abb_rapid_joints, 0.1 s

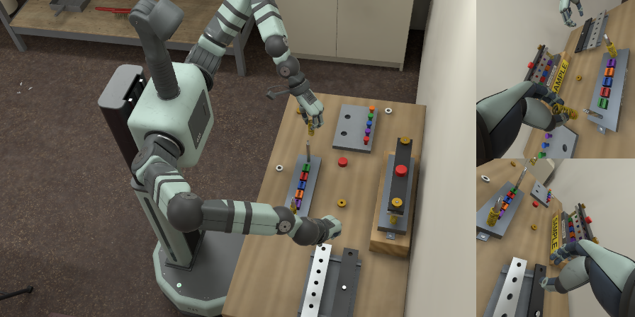R joints 128 44 35 87 22 -37 -90, 559 -243 158, -1 0 -100, 49 87 0, 36, tips 13 15 105, 20 63 105, 5 64 106, -9 34 55. L joints 146 39 45 130 38 2 -33, 444 122 201, 0 0 -100, -87 50 0, 14, tips 13 -26 104, 20 -52 105, 5 -53 105, -8 -36 47. Torso joints 748. Base. Camera 685 -955 1461, -27 56 -78, 95 28 -13
T_ROB_R: MoveAbsJ [128.2,43.5,35.2,86.6,22.4,-36.6,-90.4], vmax, fine, tool0;
T_ROB_R: g_MoveTo 36.2;
T_ROB_R: Set_thumb [12.7,14.9,104.6];
T_ROB_R: Set_index [19.6,63.4,105.5];
T_ROB_R: Set_middle [5.2,64.0,105.7];
T_ROB_R: Set_ring [-8.6,34.0,55.2];
T_ROB_L: MoveAbsJ [146.4,38.9,44.6,130.2,38.1,2.3,-33.1], vmax, fine, tool0;
T_ROB_L: g_MoveTo 13.9;
T_ROB_L: Set_thumb [13.1,-25.7,103.9];
T_ROB_L: Set_index [20.1,-51.6,105.0];
T_ROB_L: Set_middle [5.4,-52.8,105.0];
T_ROB_L: Set_ring [-8.3,-35.7,47.2];
Set_torso [748.1];
Set_base [0.0,0.0,0.0];

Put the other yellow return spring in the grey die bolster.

T_ROB_R: g_MoveTo 35.9;
T_ROB_R: Set_thumb [12.6,14.4,104.7];
T_ROB_R: Set_index [19.6,63.3,105.5];
T_ROB_R: Set_middle [5.2,63.9,105.7];
T_ROB_R: Set_ring [-8.6,34.0,55.1];
T_ROB_L: MoveAbsJ [146.0,36.5,45.9,131.0,37.9,3.2,-29.9], vmax, fine, tool0;
T_ROB_L: g_MoveTo 0.6;
T_ROB_L: Set_thumb [13.9,-33.4,101.9];
T_ROB_L: Set_index [19.3,-48.4,104.2];
T_ROB_L: Set_middle [5.0,-47.3,103.1];
T_ROB_L: Set_ring [-8.3,-36.1,46.8];
